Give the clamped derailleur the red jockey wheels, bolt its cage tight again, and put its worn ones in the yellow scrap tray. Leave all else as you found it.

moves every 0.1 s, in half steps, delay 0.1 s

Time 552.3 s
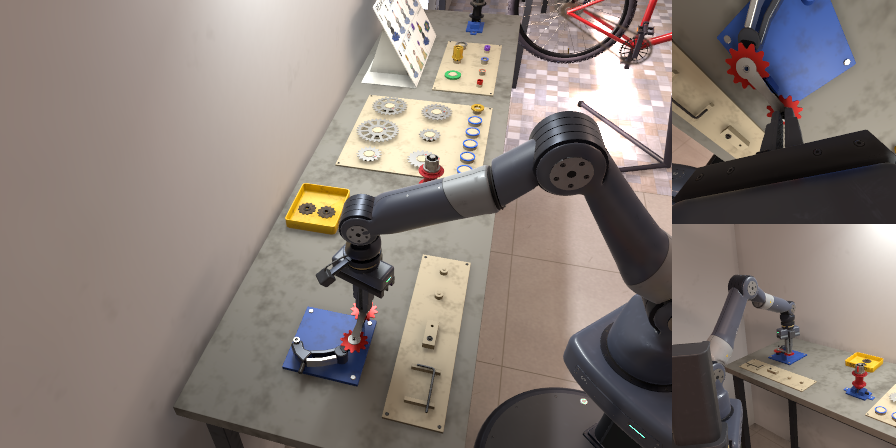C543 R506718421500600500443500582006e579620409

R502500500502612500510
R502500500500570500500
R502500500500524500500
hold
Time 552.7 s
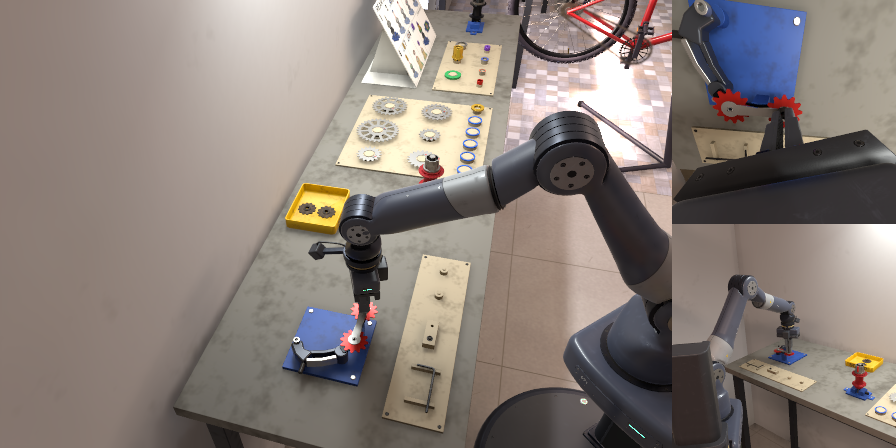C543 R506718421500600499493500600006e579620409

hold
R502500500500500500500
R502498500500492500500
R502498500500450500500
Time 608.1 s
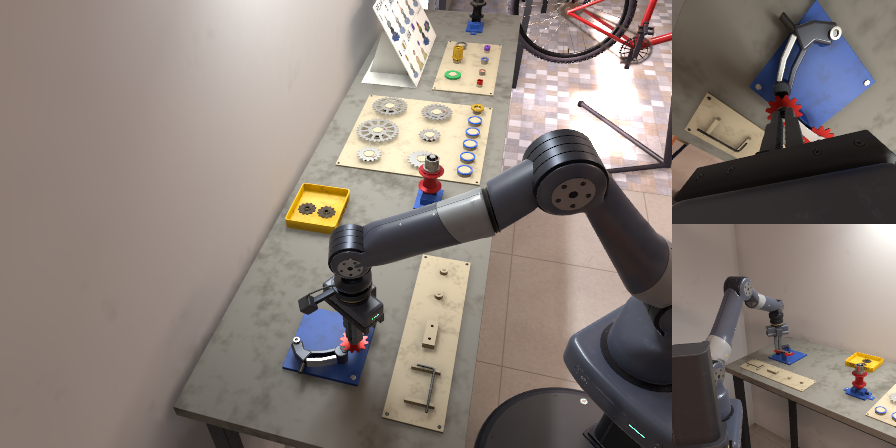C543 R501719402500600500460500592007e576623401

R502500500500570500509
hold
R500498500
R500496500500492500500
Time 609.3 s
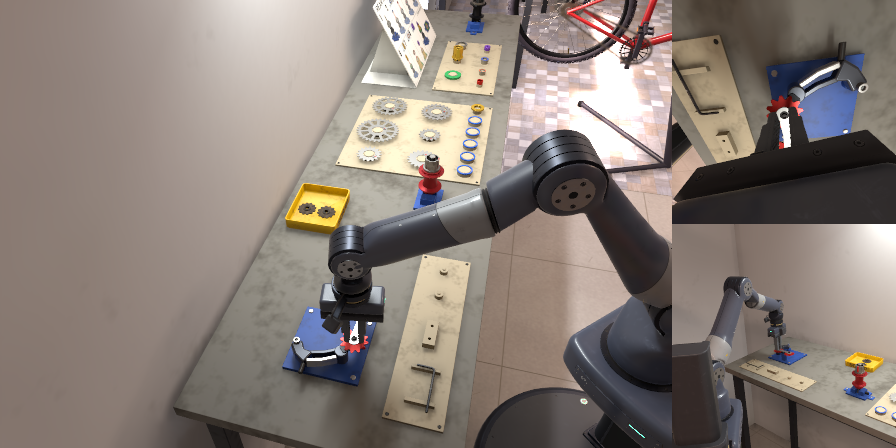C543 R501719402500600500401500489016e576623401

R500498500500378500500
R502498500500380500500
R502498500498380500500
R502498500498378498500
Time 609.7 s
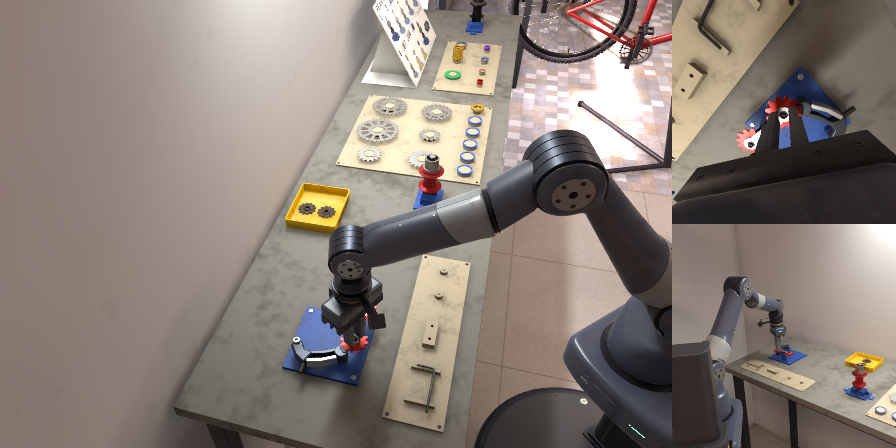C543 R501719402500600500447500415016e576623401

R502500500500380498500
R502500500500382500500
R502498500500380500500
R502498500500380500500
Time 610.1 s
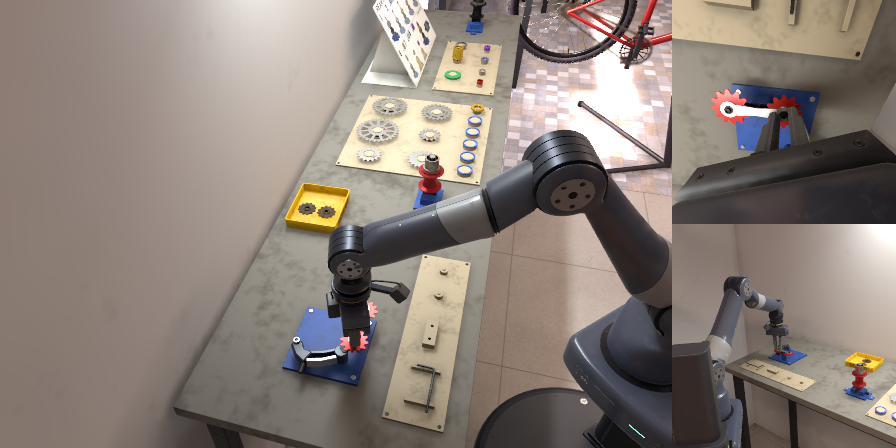C543 R501719402500600500543500410016e576623401

R502498500498380500500
R502498500498380500500
R502500502500380500500
R502500500500380500500
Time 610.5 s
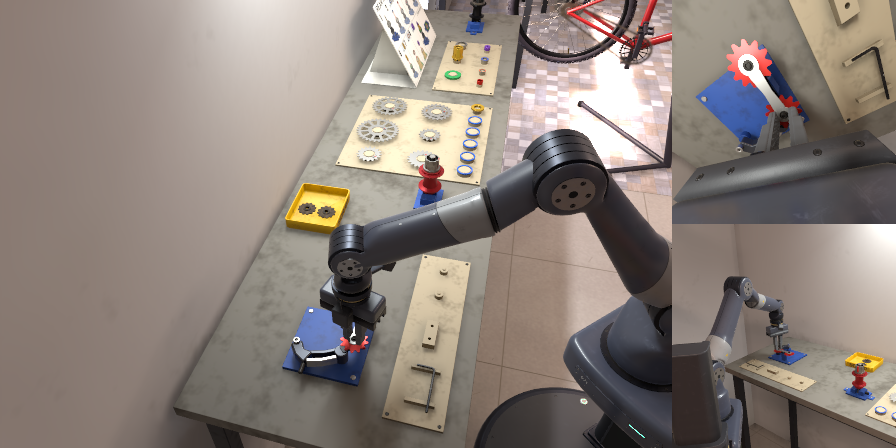C543 R501719403500600500594500467016e576623401

R502498500500380500500
R502498500500380500500
R502498500500380500500
R502500500500386498484
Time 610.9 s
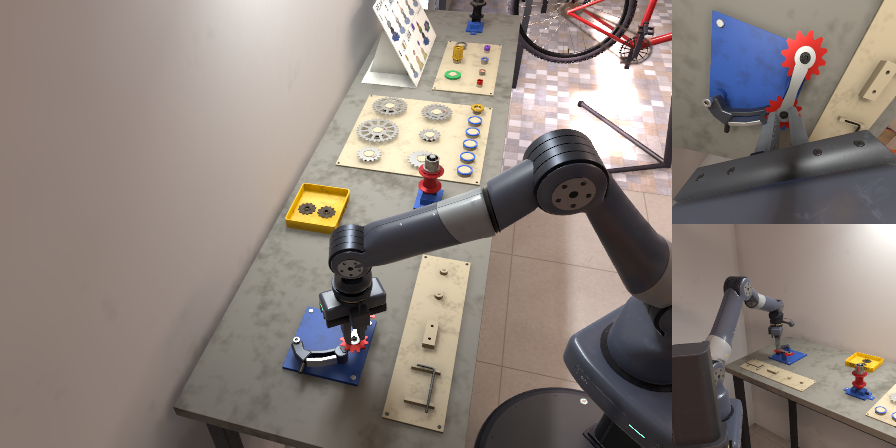C543 R501719402500600500579500561016e576623401

R502498500500430500500
R500498500500474500500
hold
hold
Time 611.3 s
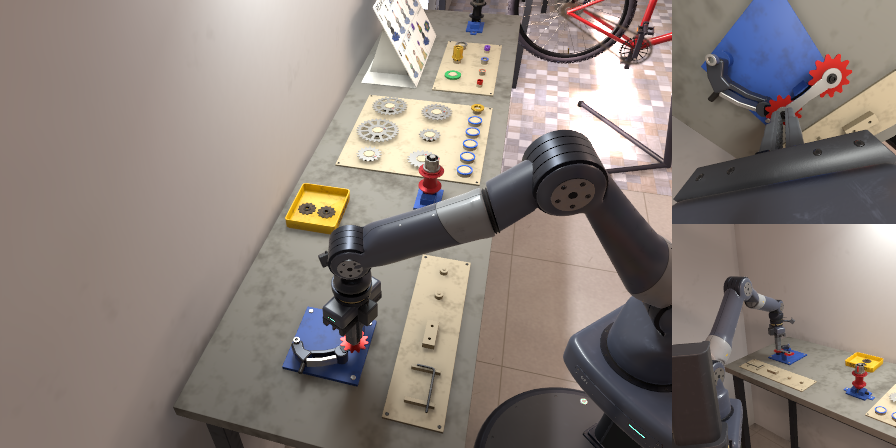C543 R501719402500600500564500577007e576623401

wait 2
R502498500500550502500
R502498500500598502500
R502498500500618500500
R502498500500620500500
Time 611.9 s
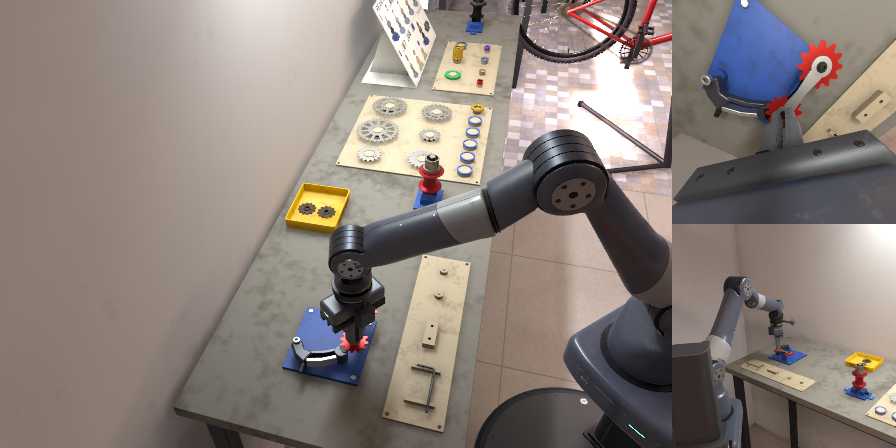C543 R501719402500600500596500529007e576623401

R502498500502620500500
R502498500502620500500
R502498500500620502500
R502498500500622502500
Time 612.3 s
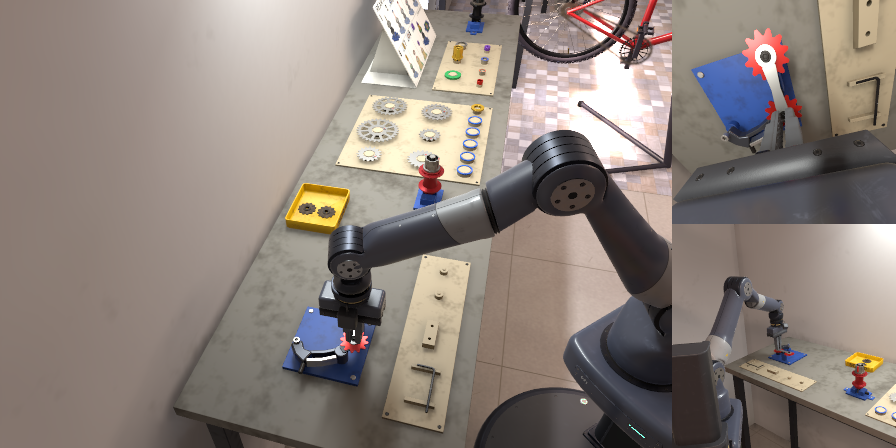C543 R501719402500600500588500453007e576623401

R502498500500620500500
R502498500500620500500
R502498500500622500500
R502498500500620500500
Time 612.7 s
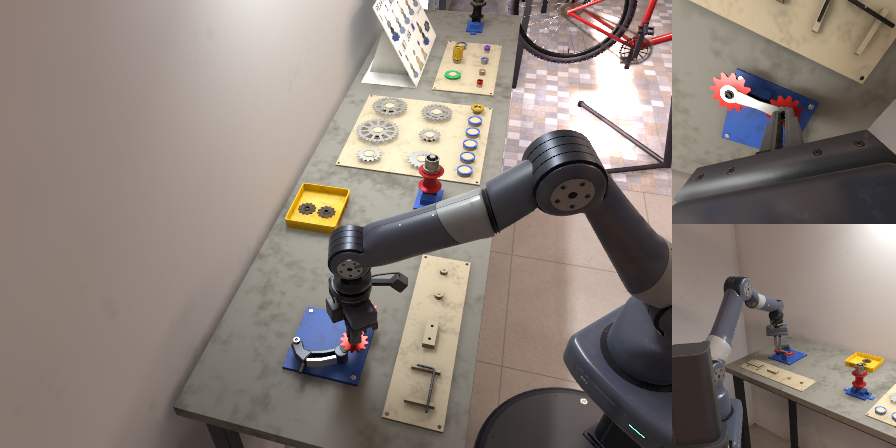C543 R501719402500600500518500402007e576623401

R502498500502622500500
R502498500502620502500
R502498500500622502500
R502498500500622502500
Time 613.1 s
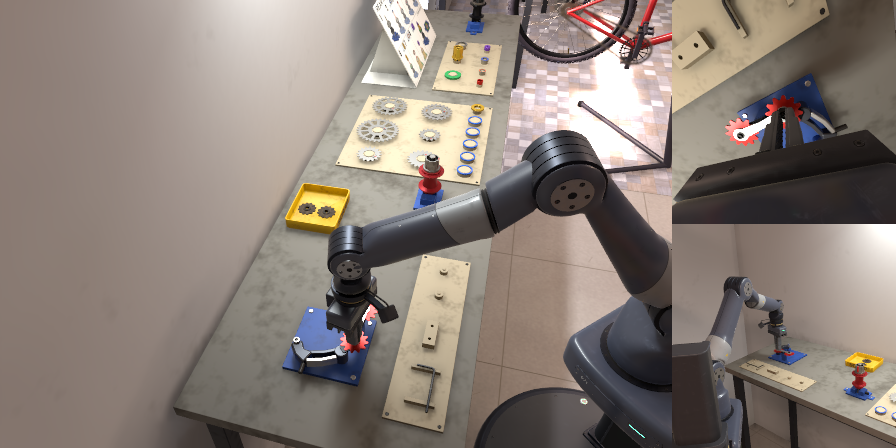C543 R501719402500600500427500432007e576623401

R502498500500622500500
R502498500500622500500
R502498500500622502500
R502498500502622502500
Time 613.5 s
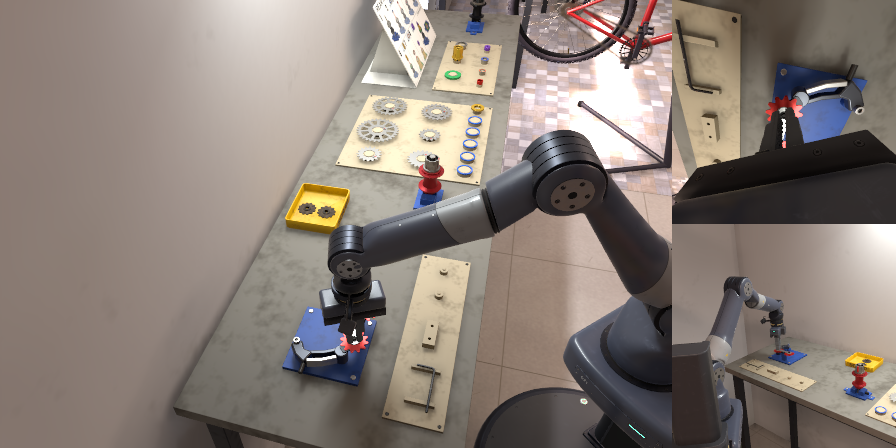C543 R501719402500600500400500503008e576623401

R502498500502620500500
R502498500500622500500
R502498500500622502500
R502498500500614502500
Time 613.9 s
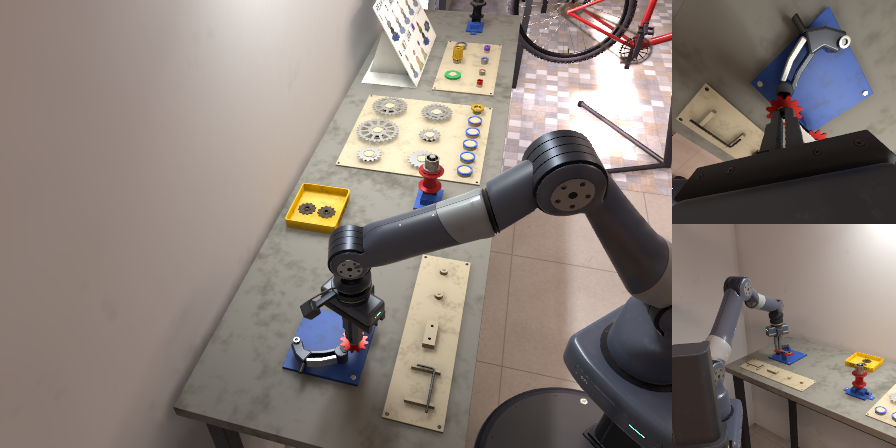C543 R501719402500600500440500580007e576623401

R502498500500572500500
hold
hold
hold
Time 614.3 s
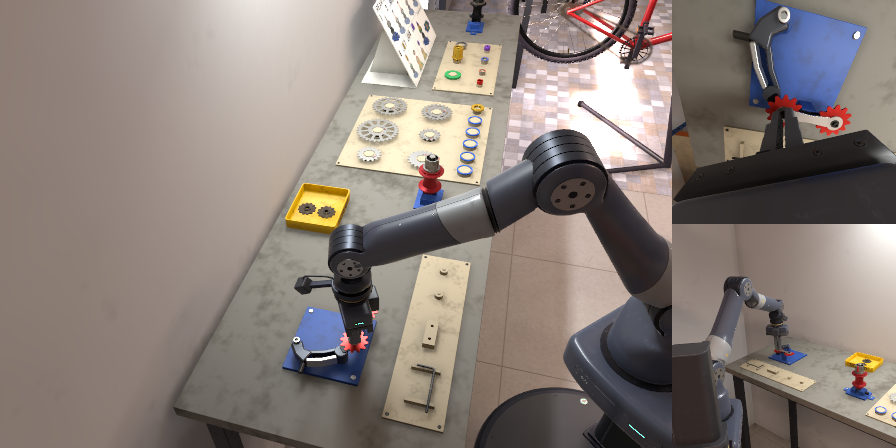C543 R501719402500600500479500598006e576623401

R502498500500500500510
hold
hold
hold
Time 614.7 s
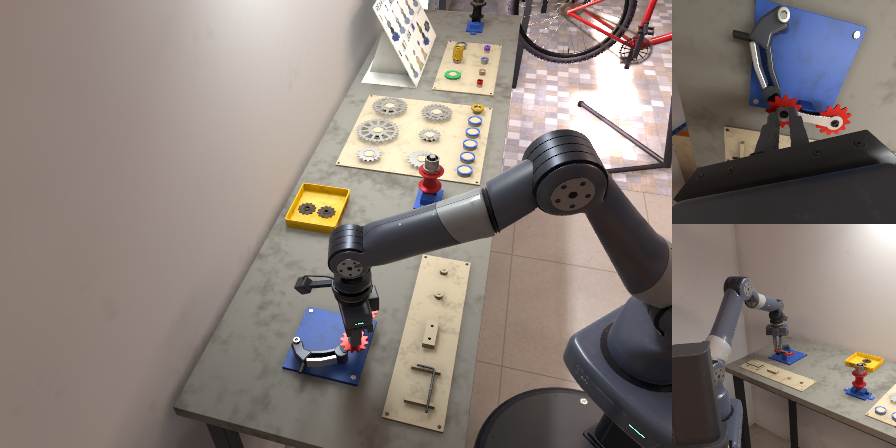C543 R501719402500600500480500598016e576623401

R502486500500496500497
R504464499500490502500
R513460496502466502500
R523478491504434503500
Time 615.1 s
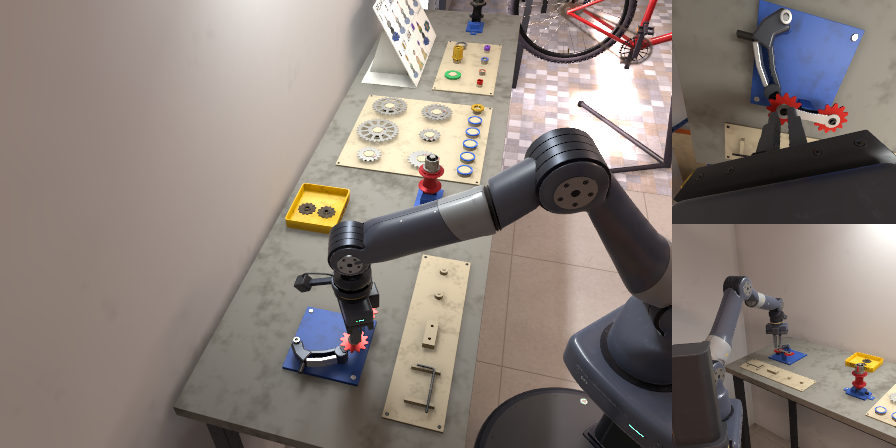C543 R502714402499600500468500595013e579620400

R530492488503412505500
R534498488503404505500
R536498489504400503500
R534498487506400503500
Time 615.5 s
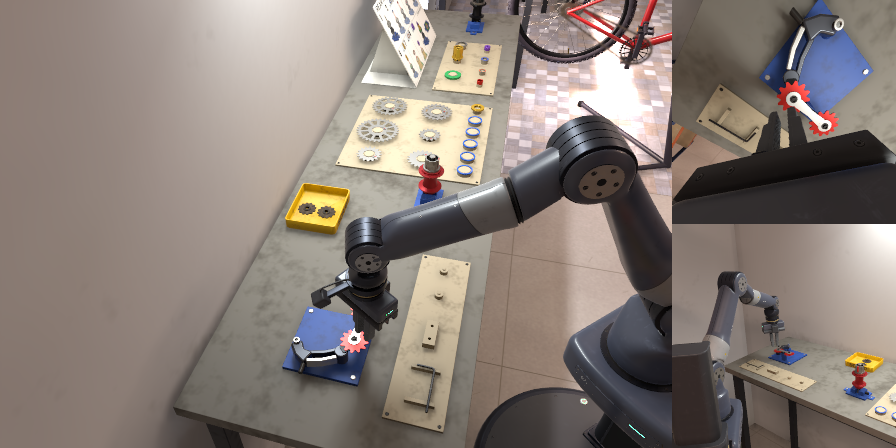C543 R508713399495600501415495553013e585615399

R532498486508402503500
R532498488508402503500
R534498488508402503500
R534498488510402503500
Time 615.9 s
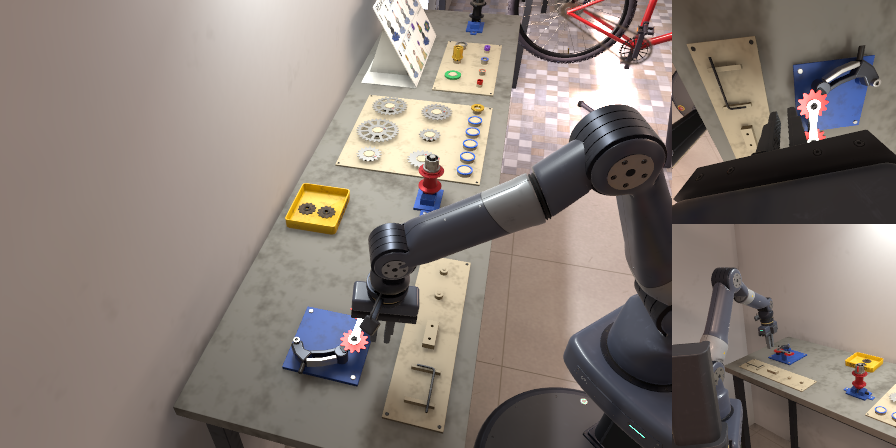C543 R514713397491600502401492491013e592610398

R534498487512402502500
R532500486514402502500
R532500486514402502500
R532498488514402500500
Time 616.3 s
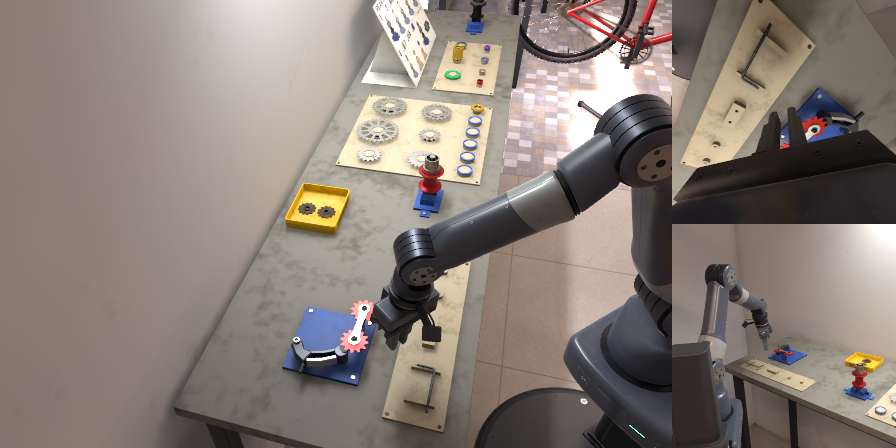C543 R521713394486599504433494426013e599607396

R534498488516402500500
R534498488516402500500
R534498488518402498500
R532500488520402499500
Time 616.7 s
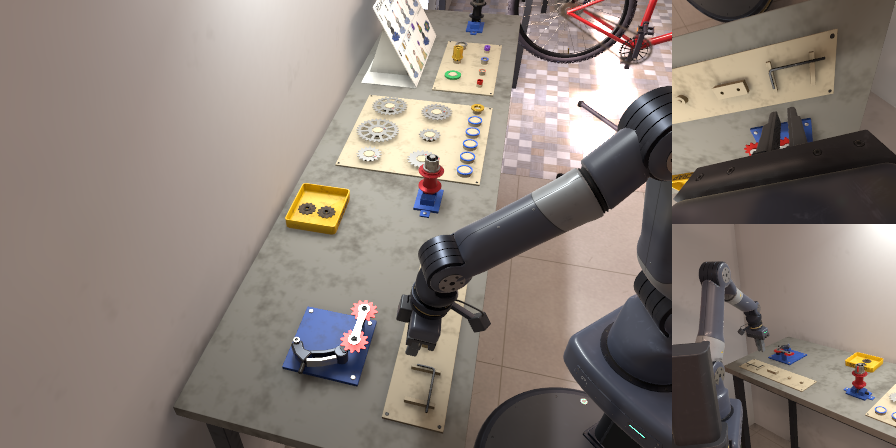C543 R528713391483598505499505400013e606604395

R532500486520404501500
R532498486520406499500
R532498488522404499500
R532502488522404499500
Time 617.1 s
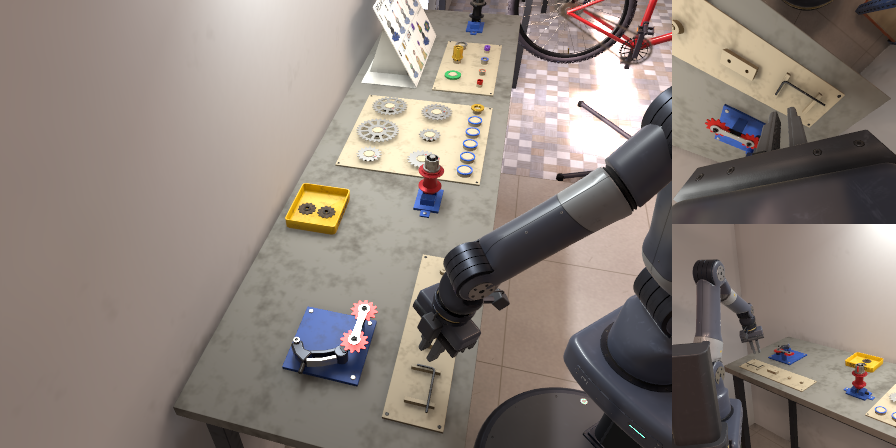C543 R535712388478597506564519426013e612601395

R525520491520418499500
R511550495514444498500
R500566500508470499500
R494558501
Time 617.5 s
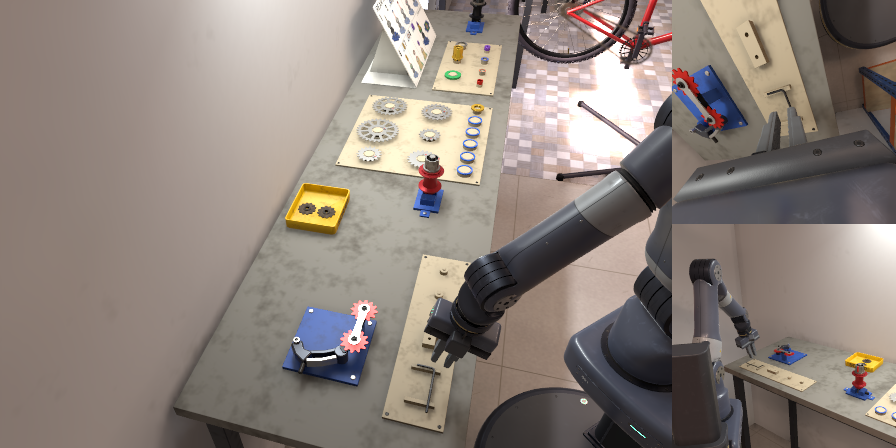C543 R539720387475597507592526471013e609603393

R496536501500498500500
R498516502
hold
hold
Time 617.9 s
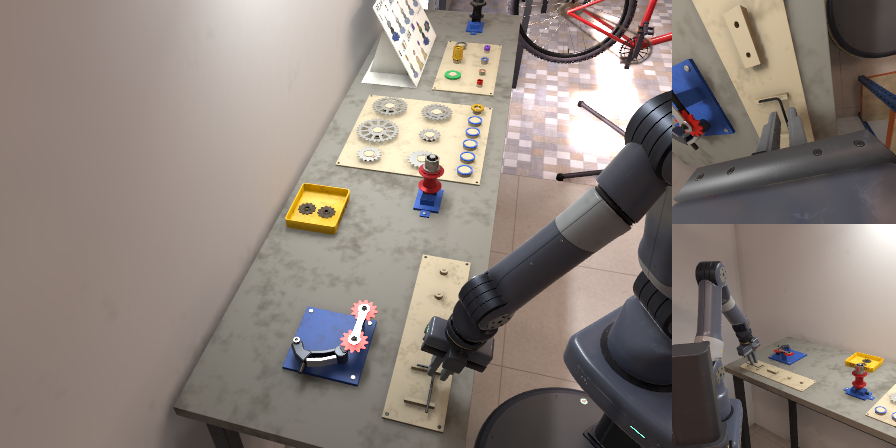C543 R538726387475597507593526473013e605604393

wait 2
R500502502
R499506504500502500500
R497510504
R497510504
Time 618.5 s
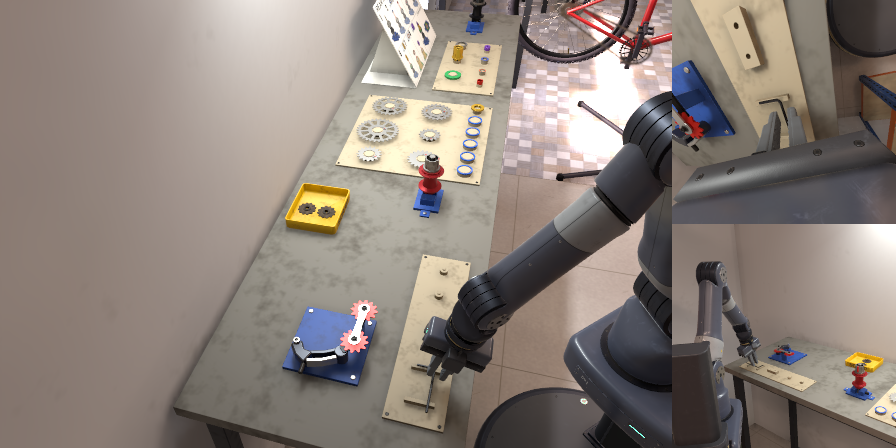C543 R538728388475597507593526472013e603605393

R497510504
R500508502
R498508502
R498508502
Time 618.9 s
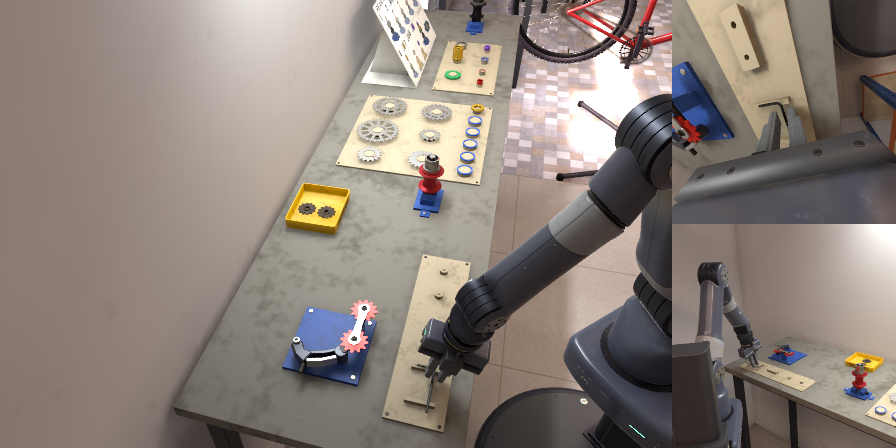C543 R537730388475597507593526472013e601606392

R498508502
R500508500
R500508500
R500508500
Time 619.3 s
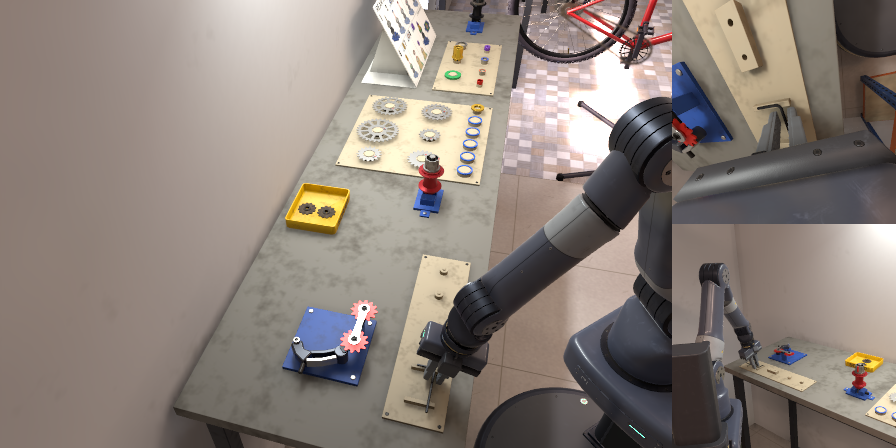C543 R537732388475597507593526472013e599607392

hold
R500500502
hold
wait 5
R500500500500500500487
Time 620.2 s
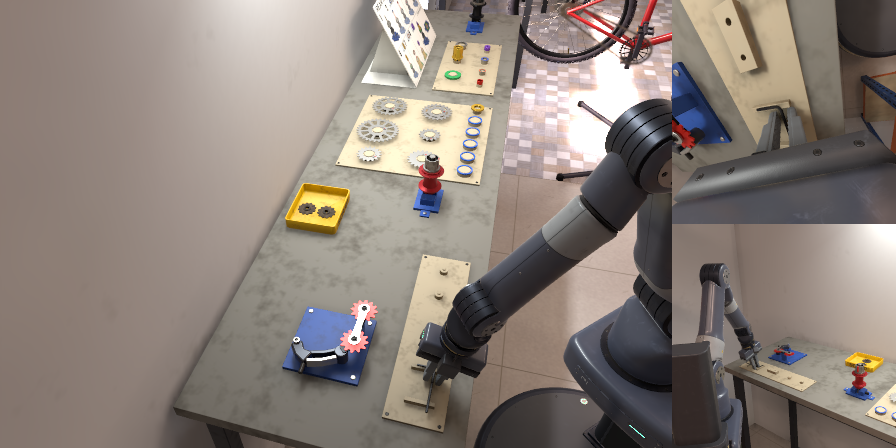C543 R537732388475597507593526472013e599607392

hold
hold
hold
R502494500
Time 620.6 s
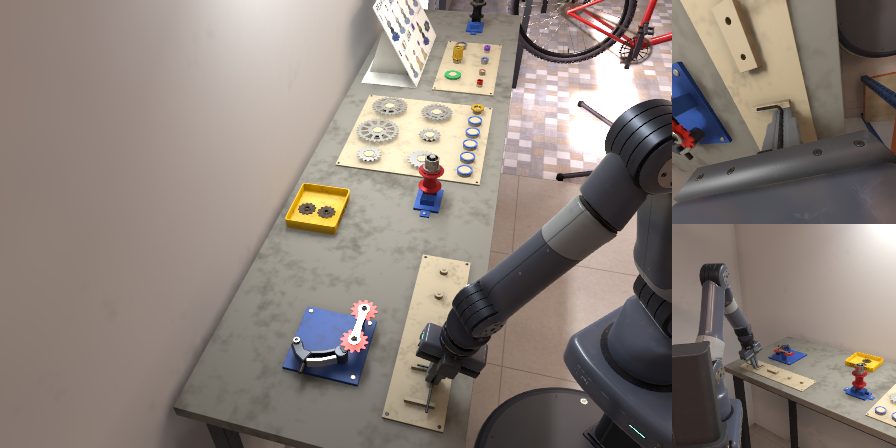C543 R536732388475597507593526472003e599607392

R502474500
R505456505499502496500
R512462516496502483500
R519478525492500473500
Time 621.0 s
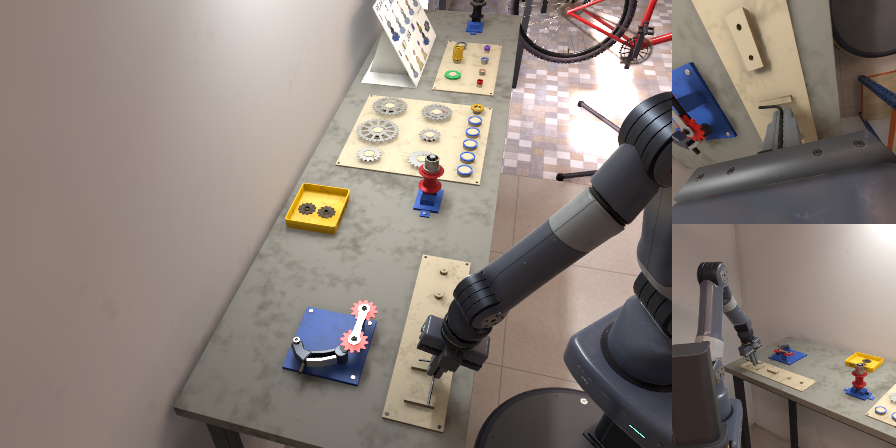C543 R538725390483598506594518471003e604605394

R524490530490500468500
R526494532490500466500
R528496532489500464500
R526494530488500466500
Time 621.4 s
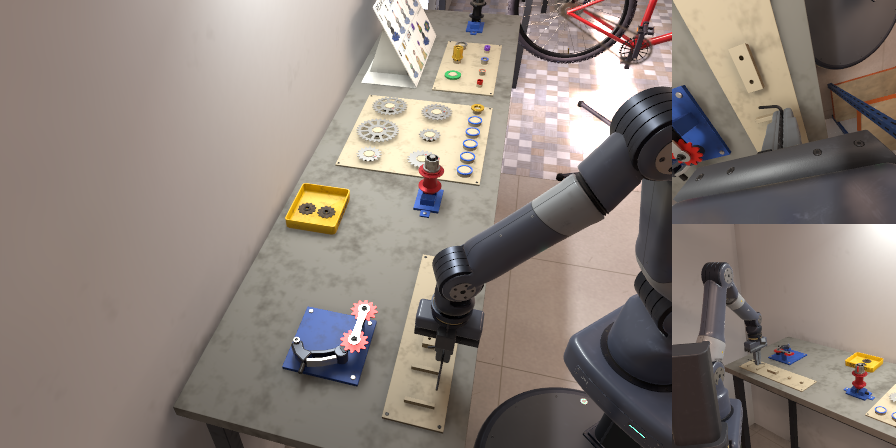C543 R543724396505600498596495471003e600606398

R526494530490500466500
R524496528492500469500
R519502525492500473500
R511510522493500479500
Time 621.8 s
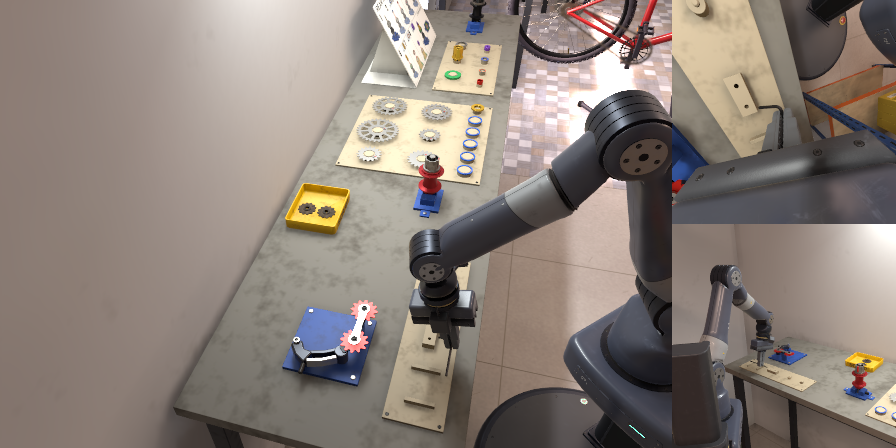C543 R548723402528596491592471473003e593610402

R500520514498500488500
R493524507
R490516503
R492504503500500502500
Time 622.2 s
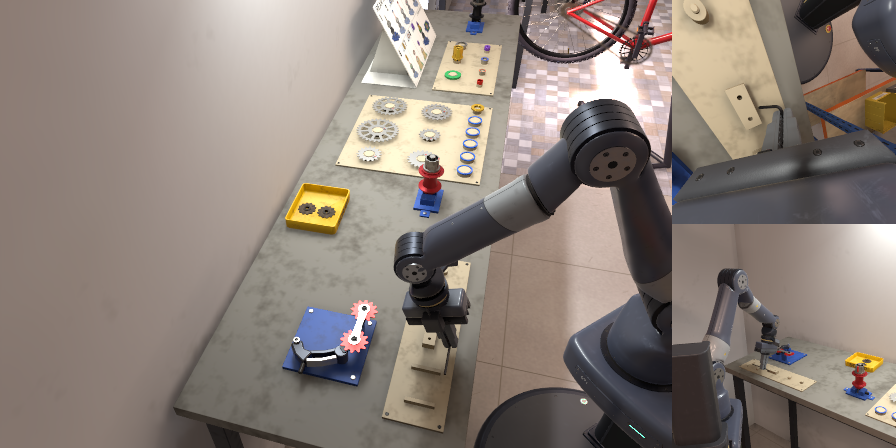C543 R547728404533594490590466473003e587614404

R492496503501500508500
R490494503504500517500
R489492505505500519500
R487492504505500519500
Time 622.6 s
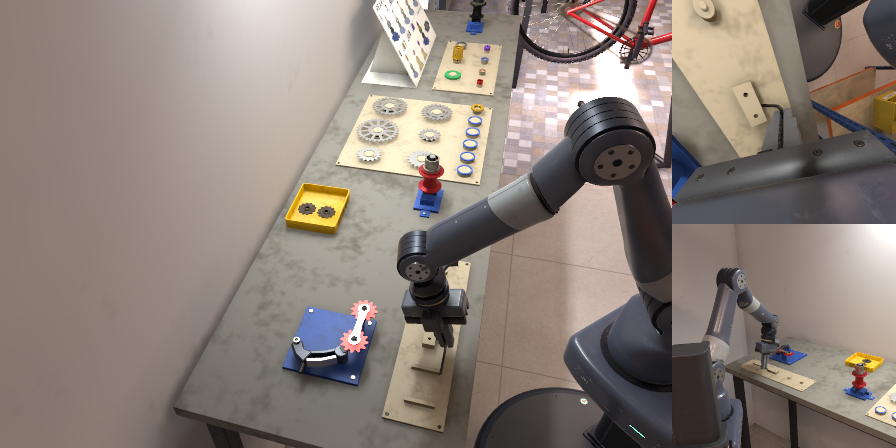C543 R545727404525597492592474472003e590612403

R487494504505500519500
R487496504507498519500
R490496503505498519500
R490496503505500519500
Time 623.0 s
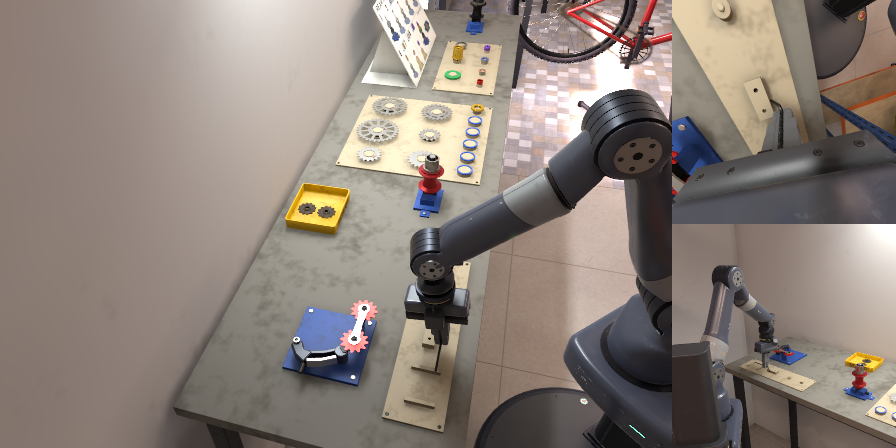C543 R542726405510599497595490472003e595609402

R492498503506500517500
R492498503504500515500
R494498503503500510500
R495494503
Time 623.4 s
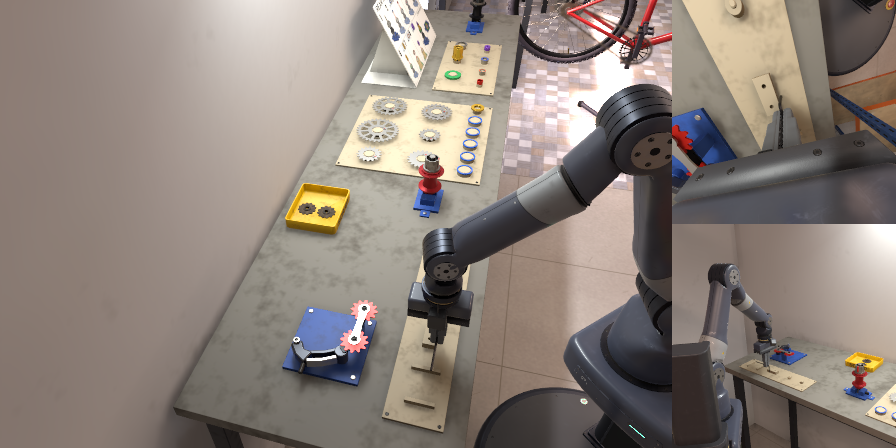C543 R540725406500600500596500471003e599607402

R498470502
R498442502500498500500
R490418503500488500500
R475416509500472500500
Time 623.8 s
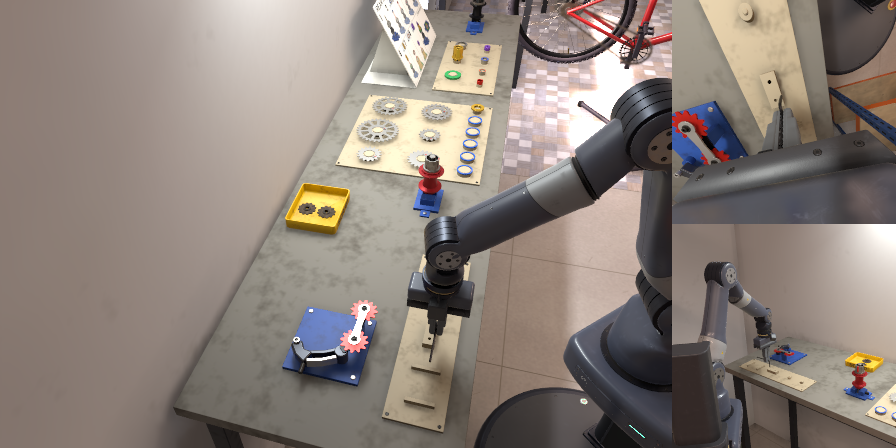C543 R539715406500600500597500475003e605604401

R445448517500440500500
R420484523500412500500
R407502528500398498500
R411504528500400500500
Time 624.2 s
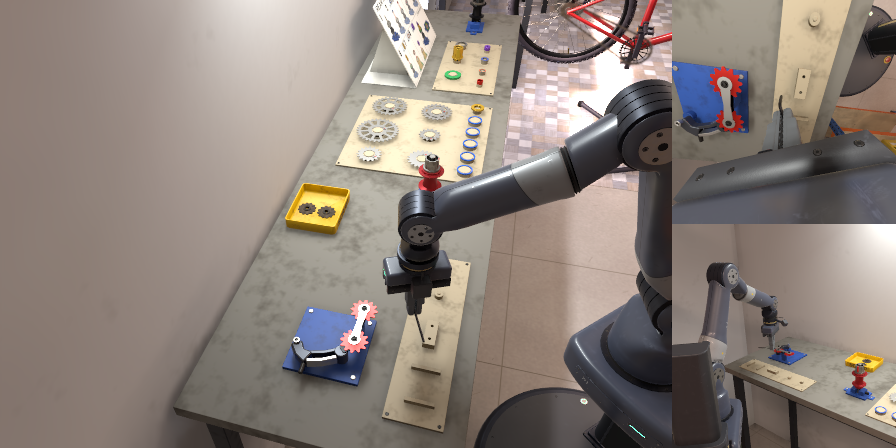C543 R524708410501600500594499533003e596608403

R424502524498412500500
R437500520500426502500
R454500514500446502500
R471500508500464500500
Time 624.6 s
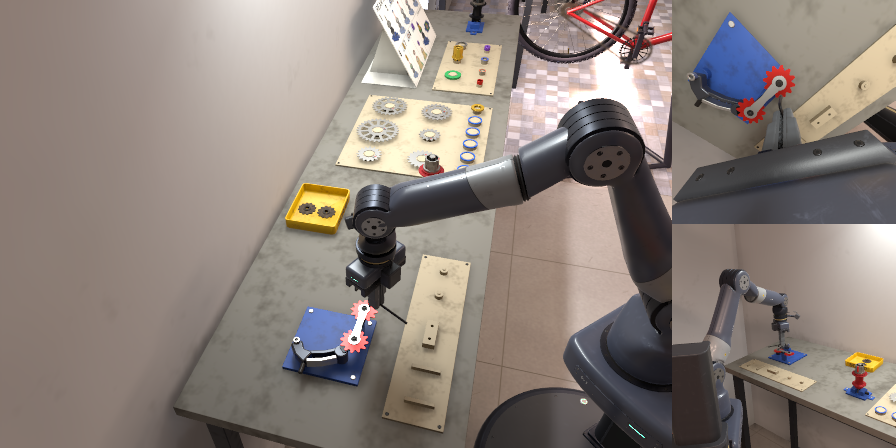C543 R509708415500600500561500579003e586615405

R485500504500480500500
hold
hold
hold
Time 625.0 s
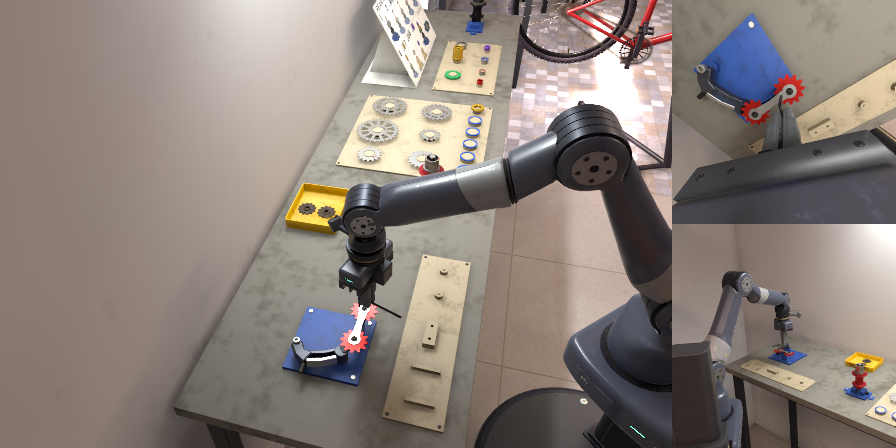C543 R507708415500600500557500583003e584616406

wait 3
R502500502
R505502505
R507504505
R509504505
R509506507
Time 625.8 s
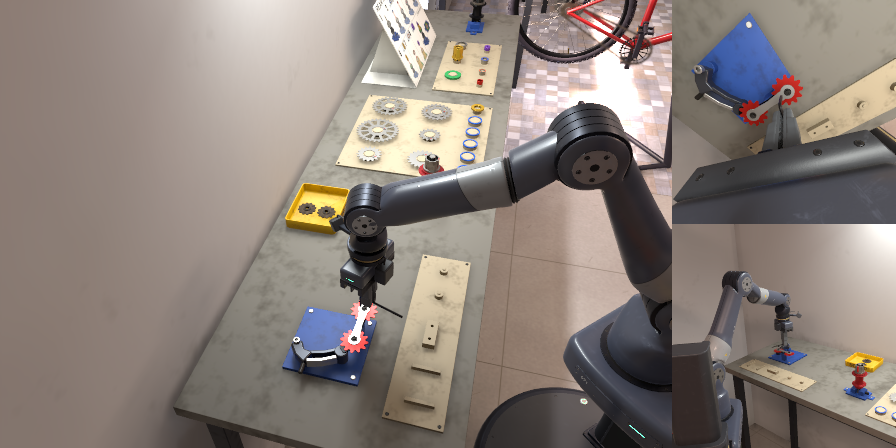C543 R509709416500600500557500582003e584616406

R507504507
R507504505
R506506503
R504510503
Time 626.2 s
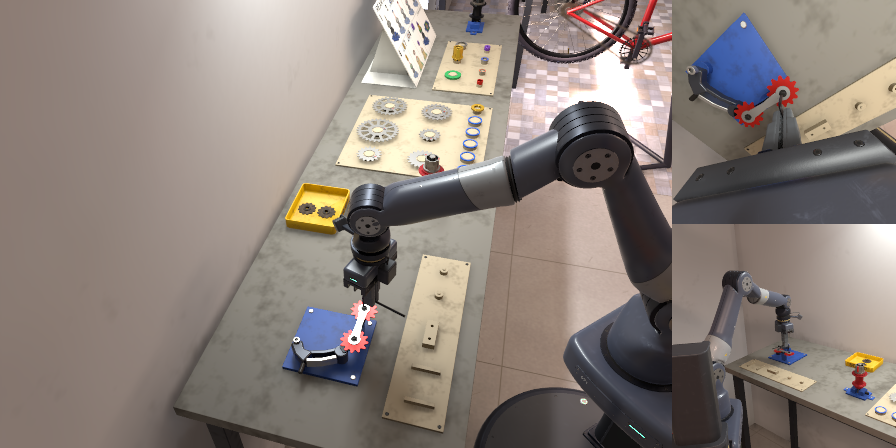C543 R510710417500600500557500582003e585616407

R502512500
R502510500
R502498500
hold
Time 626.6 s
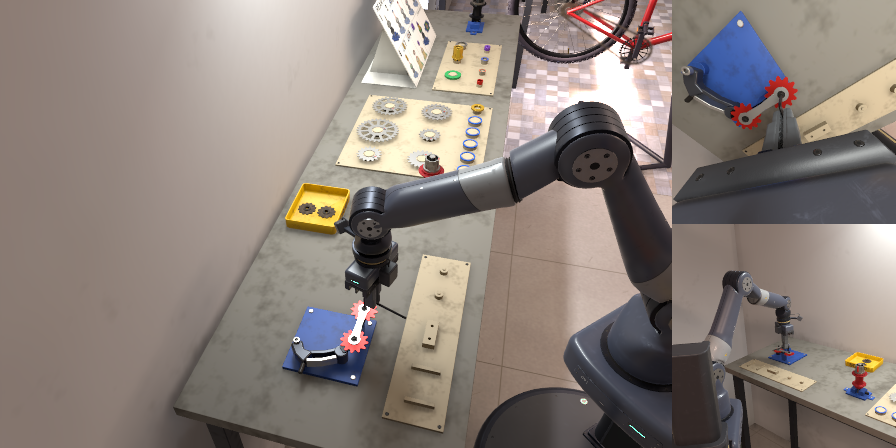C543 R510712417500600500557500582003e585616407

hold
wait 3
R500498500
hold
R500498500
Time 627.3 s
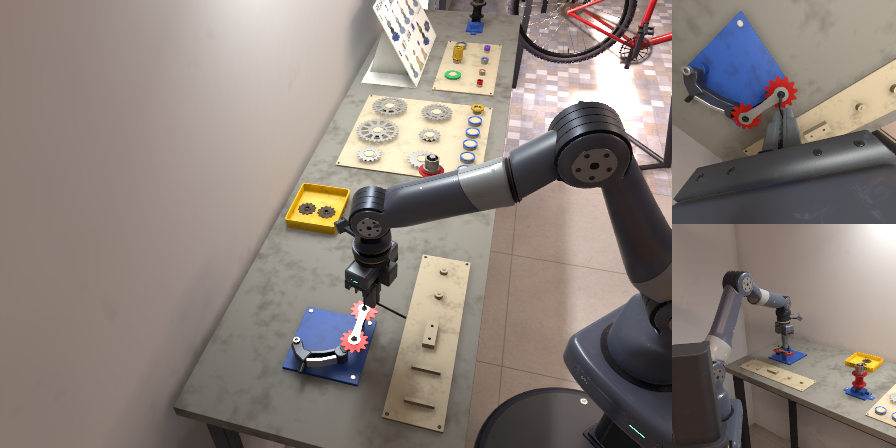C543 R510711417500600500557500582003e584616407

hold
R500500500
R502502500
hold
hold
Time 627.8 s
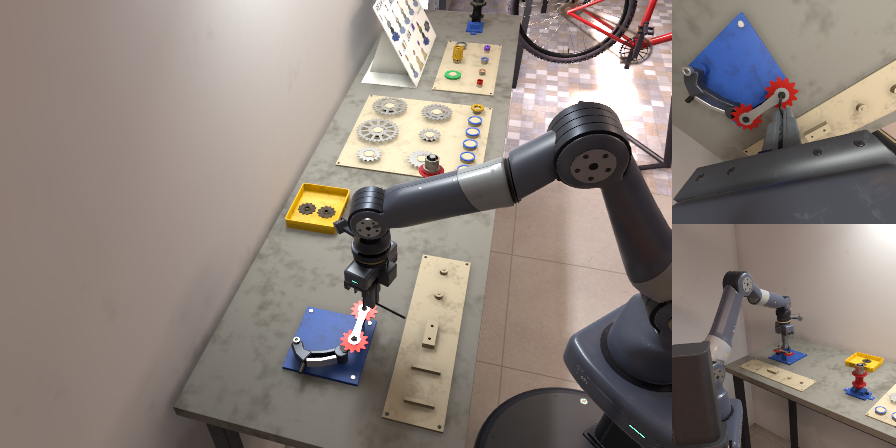C543 R510712417500600500557500582003e584616407

hold
R500500498500504500500
R500502498500510500500
R498502498500520500500
R497504495500530500500
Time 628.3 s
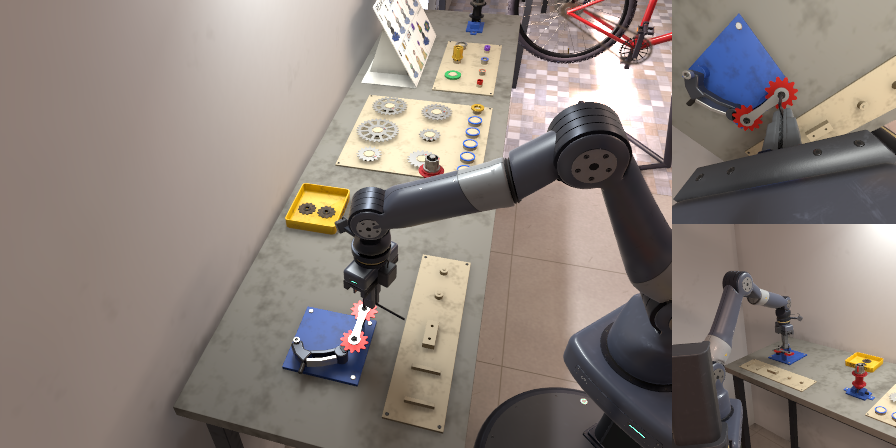C543 R509712417500600500563500578003e584616407

R497504495500536500500
R496504497498538500500
R496504497498538500500
R496502497500538500500
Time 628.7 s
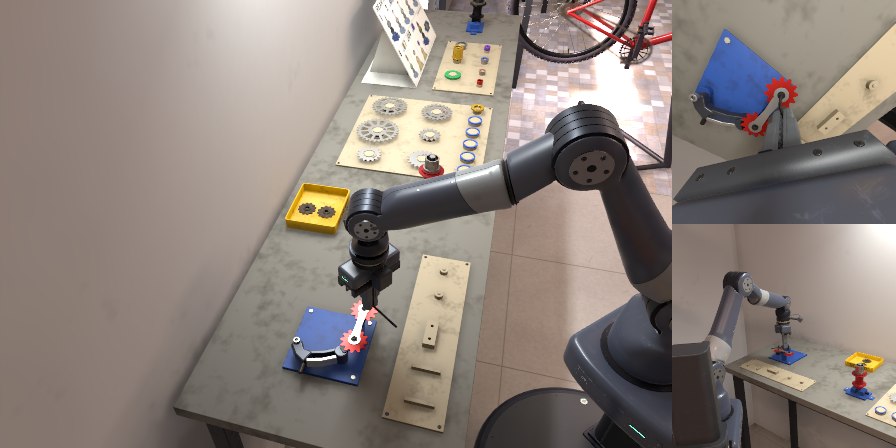C543 R508712416500600500582500558003e583617407

R494500497500538502500
R494498497500538502500
R494498497500538500500
R494498499500536500500
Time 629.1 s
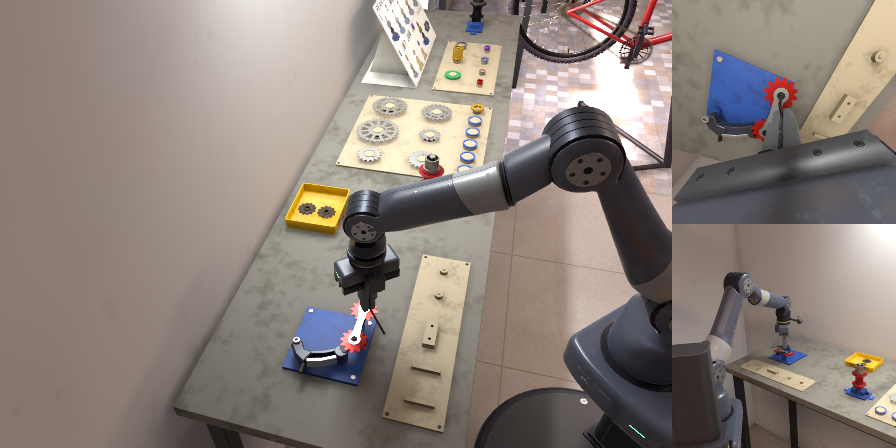C543 R507712416500600500595500532003e582618406

R494498499500536502500
R494498499500536502500
R494498499502536502500
R494498501502536500500
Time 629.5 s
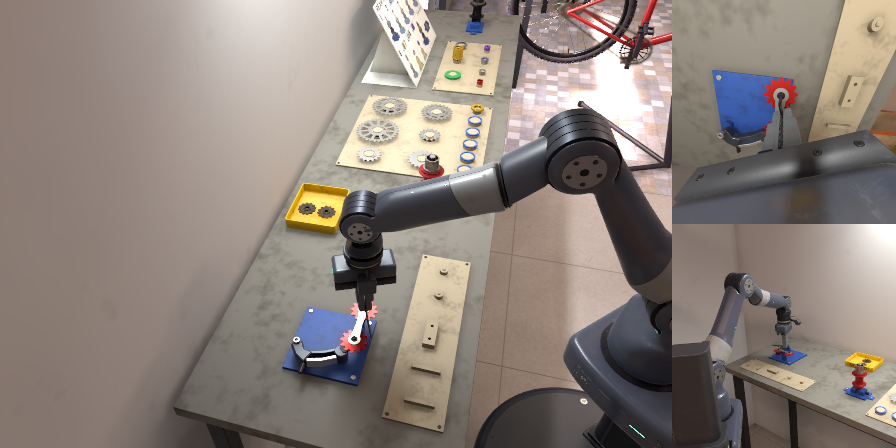C543 R506713416500600500600500502003e581618406

R494498501500538500500
R496498501500538502500
R495498503500536502500
R495498503500534500500
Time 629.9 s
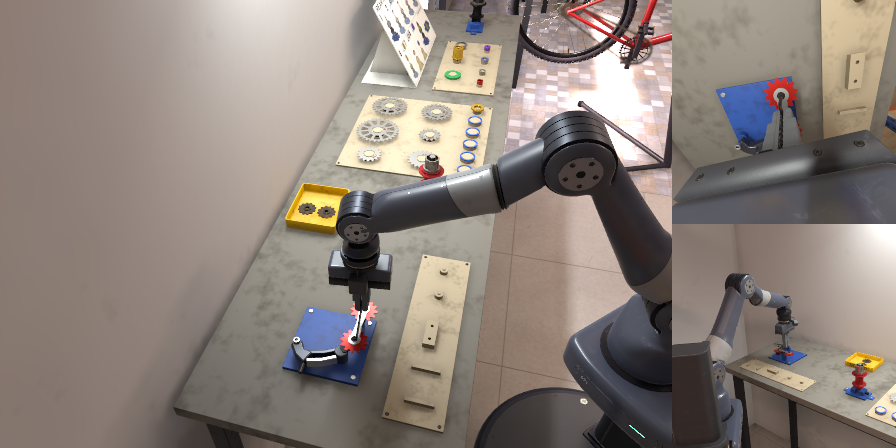C543 R505712416500600500597500478003e580619407

R498498502500522500500
hold
hold
hold
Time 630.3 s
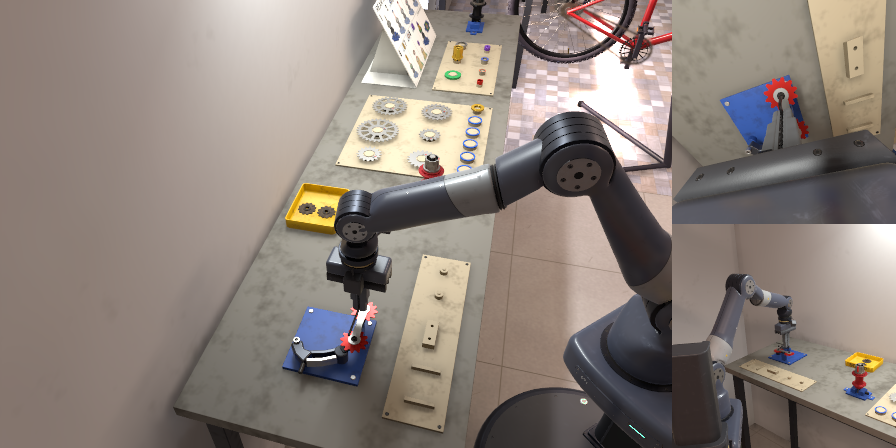C543 R504712416500600499595500468003e580619407

hold
R500500500500502500500
R498502502500516500500
R495504503502530502500
R495504503502538502500
